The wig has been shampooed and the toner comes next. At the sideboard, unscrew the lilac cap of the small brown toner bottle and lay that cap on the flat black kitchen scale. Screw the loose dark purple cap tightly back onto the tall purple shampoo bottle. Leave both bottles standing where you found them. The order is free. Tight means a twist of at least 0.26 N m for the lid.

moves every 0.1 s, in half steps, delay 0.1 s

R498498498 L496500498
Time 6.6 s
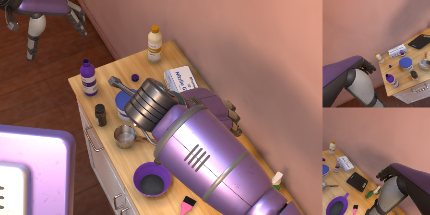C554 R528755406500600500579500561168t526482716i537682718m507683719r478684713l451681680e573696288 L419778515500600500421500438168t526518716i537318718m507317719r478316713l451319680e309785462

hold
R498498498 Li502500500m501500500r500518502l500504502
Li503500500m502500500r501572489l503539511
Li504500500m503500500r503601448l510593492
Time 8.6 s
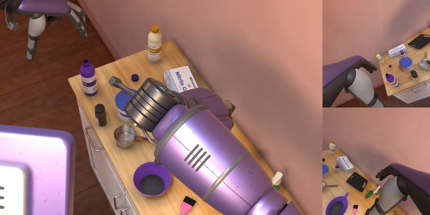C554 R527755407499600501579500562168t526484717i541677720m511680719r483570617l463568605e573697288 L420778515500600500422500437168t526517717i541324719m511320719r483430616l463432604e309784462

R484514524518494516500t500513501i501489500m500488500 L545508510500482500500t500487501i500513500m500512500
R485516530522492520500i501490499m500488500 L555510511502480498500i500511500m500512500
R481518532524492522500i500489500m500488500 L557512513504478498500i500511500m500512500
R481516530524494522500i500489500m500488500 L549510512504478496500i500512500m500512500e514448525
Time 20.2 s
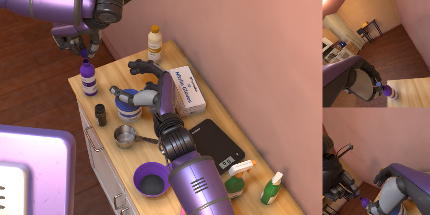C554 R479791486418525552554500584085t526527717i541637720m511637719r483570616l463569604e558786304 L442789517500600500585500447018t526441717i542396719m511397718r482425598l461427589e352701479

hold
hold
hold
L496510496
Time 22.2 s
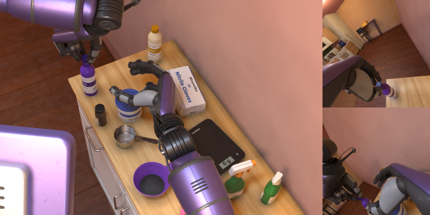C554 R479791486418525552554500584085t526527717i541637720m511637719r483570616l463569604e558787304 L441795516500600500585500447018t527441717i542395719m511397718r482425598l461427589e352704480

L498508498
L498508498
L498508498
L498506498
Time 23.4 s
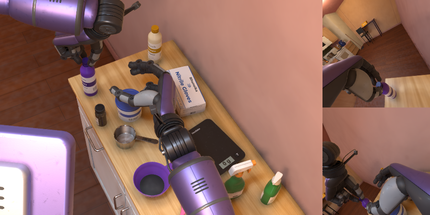C554 R480791486418525552554500584085t526527717i541637720m511637719r483570616l463569604e558786304 L441799517500600500585500447018t527441717i542395719m511398718r482425598l461427589e352705481

hold
hold
hold
hold
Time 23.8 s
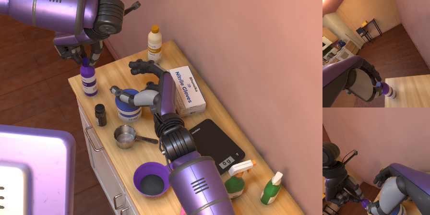C554 R480791486419525552554500584085t526527717i541637720m511637719r483570616l463569604e558787304 L441799517500600500585500447018t527441717i542395719m511397718r482425598l461427589e352705481

L498502498500506500500
L496502498500532500500
L496500496500560500500
L494502497500580498500
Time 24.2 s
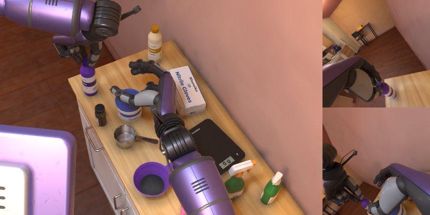C554 R480791486418525552554500584085t526527717i541637720m511637719r483570616l463569604e558786304 L441799516499600500570500428018t527441717i542395719m511398718r482425598l461427589e345707480

L494502499500590498500e407542489
L492502499502588498500
L494502499502582496500
L494502499501578494500e407560472
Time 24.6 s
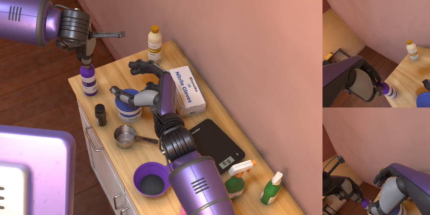C554 R480791486418525552554500584085t526527717i541637720m511637719r483570616l463569604e558786304 L441799517497600500510500401018t527441717i542395719m511398718r482425598l461427589e321719476

L494502499499572494500
L494500499499568494500
L494502501501566494500
L494502501501562494500t500491498i499507498
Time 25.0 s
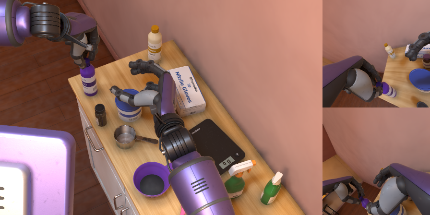C554 R480791486419525552554500584085t526527717i541637720m511637719r483570616l463569604e558787304 L441799517497600500457498410018t527441717i542395719m511398718r482425598l461427589e303733468

L494500501499558494500
L494502501499558494500
L494502501499558494500
L494502501499556494500
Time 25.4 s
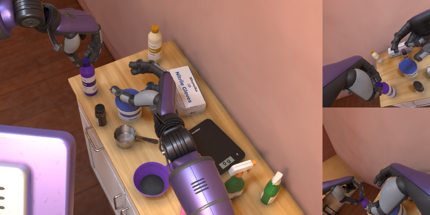C554 R480791486419525552554500584085t526527717i541637720m511637719r483570616l463569604e558787304 L440800517497600500421498439018t526441717i542396719m511398718r482425598l461427589e296741464

L496502502499554494500
L496502502500554496500
L496502502500554496500
L498502500498554496500
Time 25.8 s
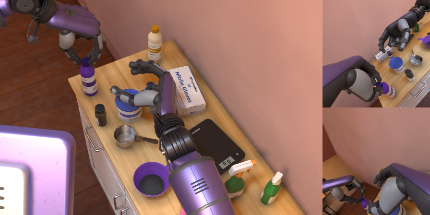C554 R480791486419525552554500584085t526527717i541637720m511637719r483570616l463569604e558787304 L440800517499600501402499479018t526441717i542396719m511398718r482425598l461427589e296741464

L498502502498554498500
L498502502500556500500
L498502500500558500500
L500502500498556500500
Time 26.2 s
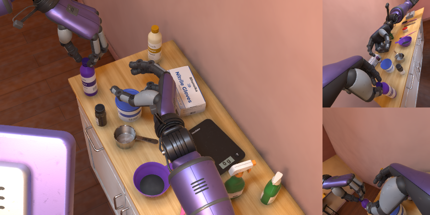C554 R480791486419525552554500584085t526527717i541637720m511637719r483570616l463569604e558787304 L441800518501600501403500523018t526441717i542396719m511398718r482425598l461427589e304734469

L500502500498534500500e569452534
hold
hold
hold
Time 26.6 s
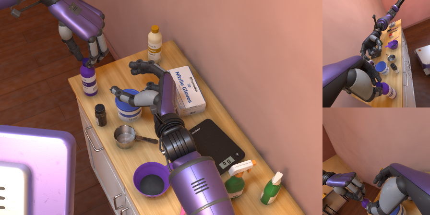C554 R480791486419525552554500584085t526527717i541637720m511637719r483570616l463569604e558787304 L441800518501600500408501538018t526441717i542396719m511398718r482425598l461427589e309730471

Lt502493498i499504499m500503499
Lt501498500i500501500m500501500
L496500498500498500500t500501500i500499500m500499500e525496514
L496502498500492500500t499502500i500498500m500498500
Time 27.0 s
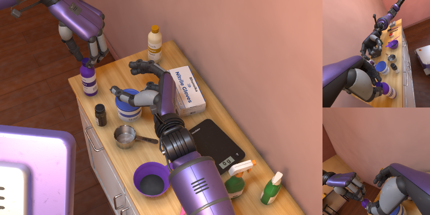C554 R480791486419525552554500584085t526527717i541637720m511637719r483570616l463569604e558787304 L441800518500600500407500537020t526443718i542395719m511397719r482425598l461427589e308731471

L496504498500470500500t500503500i500497500m500497500
L496500498500446500500t500504500i500496500m500496500
L496496496502440498500t500505500i500494500m500492500r500504505l501503506
L495496494502442498500t500504500i499495500r500504511l501502505
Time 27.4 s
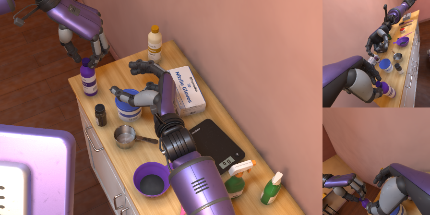C554 R480791486418525552554500584085t526527717i541637720m511637719r483570616l463569604e558786304 L441801518499600500400499505030t526447718i542390719m511392718r483426600l461428590e301737467

L497498494502442498500m500495501r500504511l501503510
L498498496502444498500r500501504l501501506
L497496494502446498500r500500504l500499505
L499496494502446498500r500500504l501500503
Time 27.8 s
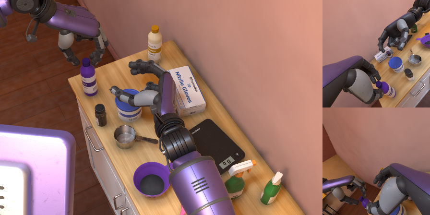C554 R480791486418525552554500584085t526527717i541637720m511637719r483570616l463569604e558786304 L440801518500600499408500461036t526449718i541387719m511387719r483430610l462430600e294741463

L500498496502444500500l501500503
L500498496502444502500r500500504l501501502
L500498496500444502500l501501502
L502498496500444502500
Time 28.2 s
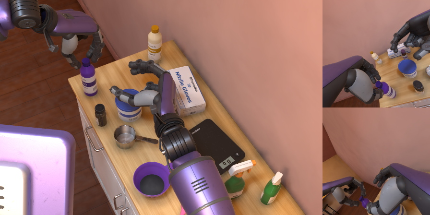C554 R480791486418525552554500584085t526527717i541637720m511637719r483570616l463569604e558786304 L440801517501600500434500425036t526449718i541387719m511387719r483430615l463431603e295741463

L502498498500442502500
Re503484508 L502500496500438504500e587438552
L502500496501434506500
L500496500501424506500
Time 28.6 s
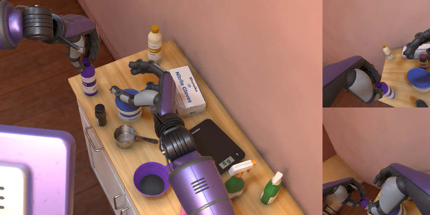C554 R480791486419526552554500584085t526527717i541637720m511637719r483570616l463569604e558787304 L441802517502600500476501403036t526449718i541387719m511387719r483430616l463431604e305733470

L502496500499424506500
L502498498497422506500e649416552
L502500500499418508500
L504498500499416508500e668428539
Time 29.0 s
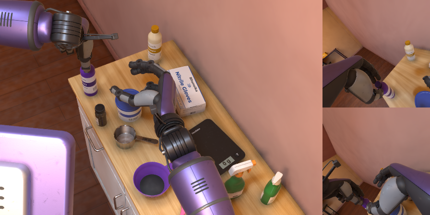C554 R480791486419525552554500584085t526527717i541637720m511637719r483570616l463569604e558787304 L441802517503600501537499407036t526449718i541387719m511387719r483430616l463431604e327720478

L504498498497418508500e655436528
L502496500499432506500
L500496500499464506500
hold
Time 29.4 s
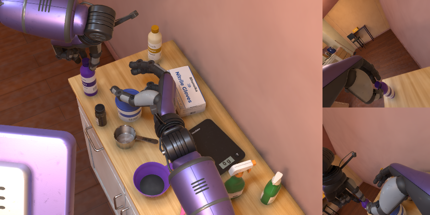C554 R480791486419525552554500584085t526527717i541637720m511637719r483570616l463569604e558787304 L442802517501600501577500436036t526449718i541387719m511387719r483430616l463431604e347712482

hold
hold
Lt500494500i500505500m500506500
L498498498500500500500t500488500i500512500m500512500
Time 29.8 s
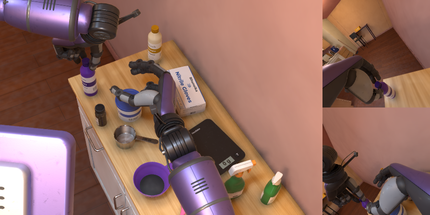C554 R480791486419525552554500584085t526527717i541637720m511637719r483570616l463569604e558787304 L442802517500600500576500435034t526448718i541388719m511388719r483430616l463431604e348712482

Lt500488500i500512500m500512500
Lt500497500i500503500m500501500
Lt501490496i499501498m500503497r500500497l500500498
Lt503477491i498508496m499509494r500500495l500500496
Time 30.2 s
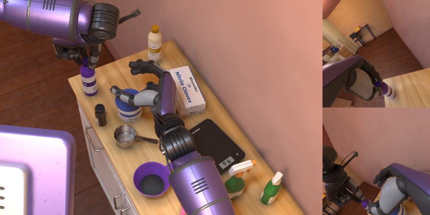C554 R480791486419525552554500584085t526527717i541637720m511637719r483570616l463569604e558787304 L442802517500600500576500435020t526441718i542395719m511395720r483430615l463431603e348712482

Lt504468487i497515494m499516492r500500495l501499496
Lt503470489r500500495l501499496
Lt503470490i497516495m499517493r500499495l501499496
Lr500499495l501499496
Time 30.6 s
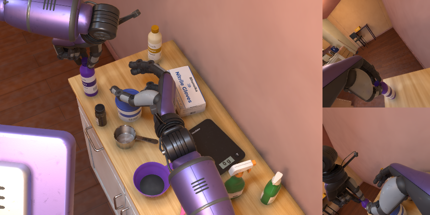C554 R480791486419525552554500584085t526527717i541637720m511637719r483570616l463569604e558787304 L442802517500600500576500435016t527438716i541396719m510395719r483430608l463430597e348712482

Lr500499495l501499496
Lt502470489m500516493r500499495l500499496
L498496498r499499495l500499496
L498492498r499499496l500499496
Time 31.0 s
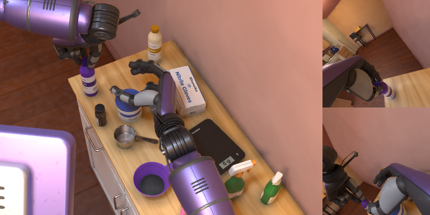C554 R480791486419525552554500584085t526527717i541637720m511637719r483570616l463569604e558787304 L442802517500600500576500435016t527438717i541396719m510396719r483429602l463428592e348712482

L498490498r499498497l500499497
L498486498
L498486498r500497499
hold
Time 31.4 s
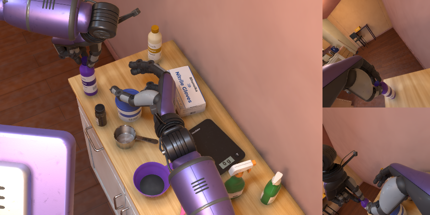C554 R480791486419525552554500584085t526527717i541637720m511637719r483570616l463569604e558787304 L442800517500600500576500435016t527438717i541396719m510396719r483427599l462427589e347712482

L498494498r499498499
hold
hold
Rt500506500i500495500m500495500 L500476496
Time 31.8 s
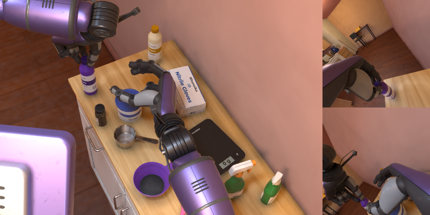C554 R480791486419525552554500584085t526527717i541637720m511637719r483570616l463569604e558787304 L442800517500600500576500435016t527438717i541396719m510396719r482425598l462427589e347711482

L501454494
Rt500501500i500499500m501500500 L505428489e534468497
R492498497t501506499i500497499m500498499r500500498l501500499 L510416483e542462496
R482502502t500501500i500498500m500498500r499500500l501500500e497472516 L522422474e556454493
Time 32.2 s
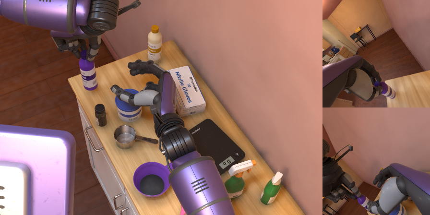C554 R480791486418525552554500584076t526532717i541633719m511634719r483570615l463569604e558787304 L443787515500600500576500435016t527438717i541396719m510396719r482425598l462427589e348707480

R467508511t500505500i500496500m500496500r500500499l500500499e492464527 L533442465500498502500e568448492
R454512520t500498501i500500501m500499501r500500501l500500501e481460538 L540464456e578452493
R448514525i500501500 L544478452e582462494
R452508523i500501500m500501500 L546484450e582462492
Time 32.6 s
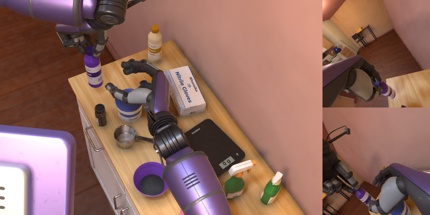C554 R472793491418525551553500585072t526533718i541631720m511631720r483570616l462569604e554782310 L452778507500600501577501436016t527438717i541396719m510396719r482425598l462427589e357697478

R459508516498502498500 L546488450t501470489e579452485
R469506515 L538488458e569462486
R471506513 L527488469e556482493
R471506513 L513494485e540500500
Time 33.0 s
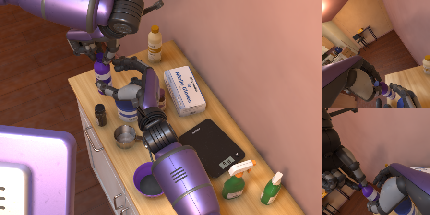C554 R465795495418526551553500585073t526533718i541631720m511632719r483570616l462569604e547784315 L460776498499600502577502436016t526438716i541396719m510395719r482425598l462427589e367689476

R473506511 L501498494e528504501
R484504503 Le522506502
hold
R495498494500500500500
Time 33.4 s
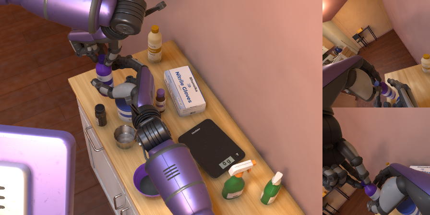C554 R462796497418526552553500585073t526532718i541631720m511632719r483570616l462569604e544786316 L461777498499600500577501436016t526438716i541396719m510395719r482425598l462427589e367689476

hold
L498496498
R494500497
hold
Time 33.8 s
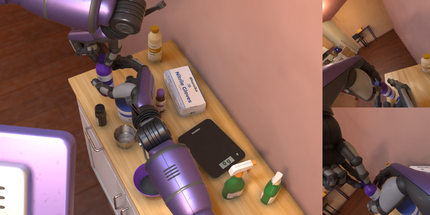C554 R462796497418526551553500585073t526532718i541631720m511632719r483570616l462569604e544785316 L461776498500600500577501436016t526438716i541396719m510395719r482425598l462427589e367689476

hold
Rt500506500i500494500m500495500
hold
Rt500505500i500494500m500495500
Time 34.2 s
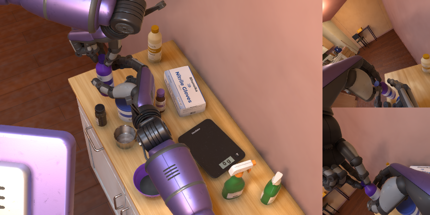C554 R462796497418526551553500585064t527537718i541627720m511628719r483570616l462569604e544785316 L461776498500600500577501436016t526438716i541396719m510395719r482425598l462427589e367689476

Rt500504500i500494500m500495500
Rt500504500i500494500m500495500
Rt500504500i500494500m500495500
Rt500505500i500494500m500495500
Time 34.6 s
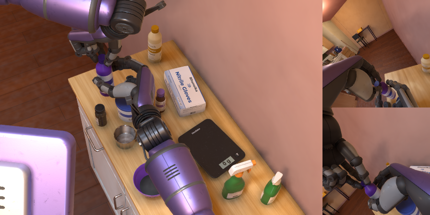C554 R462796497418526551553500585053t527542718i541619720m511621719r483570616l462569604e544785316 L461776498500600500577501436016t526438716i541396719m510395719r482425598l462427589e367689476

Rt500505500i500499500m500495500
Rt499500500m500495500
Rt500506499i500495499m500498499
Rt501520495i499488497m500493497r500501496l501500496
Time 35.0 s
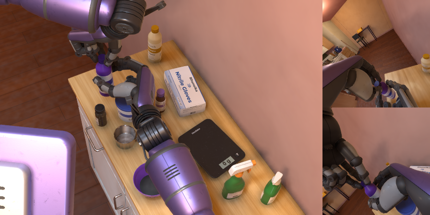C554 R462796497418526551553500585050t527542718i542618720m511618720r483570616l462569604e544785316 L461776498499600500577501436016t526438717i541397719m510395719r482425598l462427589e367689476

Rt502533491i498482496m499487495r500500495
Rt503537489i497480494m499484494r500500495l501501496
Rm499483494r500500495l501501496
Rr500501495l501501496
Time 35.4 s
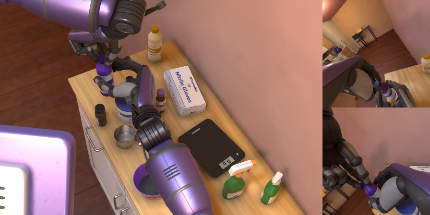C554 R462796497418526551553500585045t526546717i542617719m511617719r483571609l463570599e544785316 L461776498500600500577501436016t526438716i541397719m510395719r482425598l462427589e367689476

Rr500501495l501501496
Rr500501495l501501496
Rr499501495l500501496
Rr499501495l500501496
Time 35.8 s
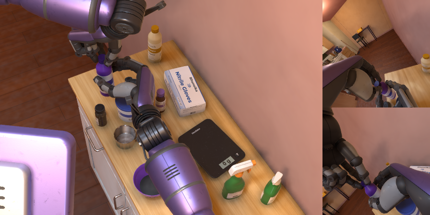C554 R462796497418526551553500585045t526545717i541617719m511617719r483571603l463571593e544785316 L461776498500600500577500436016t526438716i541397719m510395719r482425598l462427589e367689476

R493498495
R495496492r500502497l500501497
hold
R493498495i498480495r499503498l500501499
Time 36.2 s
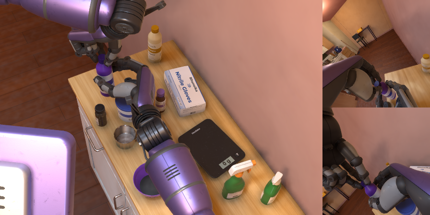C554 R462796497418526552553500585045t526545717i541617719m511617719r483573599l462573589e544785316 L461776498500600500577500436016t526438716i541397719m510395719r482425598l462427589e367689476

hold
L498498498500504500500
L498498498500528500500
L496496496500558500500e462512505
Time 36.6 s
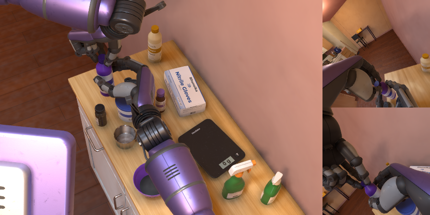C554 R462796497418526551553500585045t526546717i542617720m511617719r482575598l461573589e544785316 L461776498499600500571501430016t525438716i541397719m510395719r482425598l462427589e365689476

L493496495500580498500
L493496495500590496500e406536505
L494498497502590496500
L494498497502586496500
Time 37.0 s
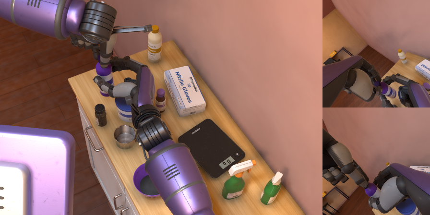C554 R462796497418526551553500585045t526546717i542617720m511617719r482575598l461573589e544785316 L460776497498600500514500401016t525438716i541397719m510395719r482425598l462427589e342697476

L494498497500580496500e403568497
L494498497499576494500
L494496497499572494500
L494498499499568494500t502471490m500517492
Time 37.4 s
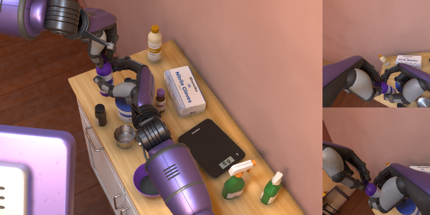C554 R462796497418526551553500585045t526546717i542617720m511617719r482575598l461573589e544785316 L460776497497600500455499411016t525438717i541397719m510395719r482425598l462427589e321713474

L494498499499566494500e449554489
L494498499497564494500
L494496501497558494500
L494498501497548494500
